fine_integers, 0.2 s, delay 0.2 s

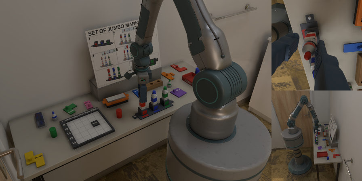R 427 -52 108, -1 0 -100, 79 -61 -1, 36. Base. Camera -233 610 784, 60 -56 -57, -70 -72 -2
42691,-5159,10752,-28146,-13819,64,3598,0,0,0

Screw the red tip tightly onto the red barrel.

43243,-4162,10725,-21711,-22700,52,3598,-1,-13,-1
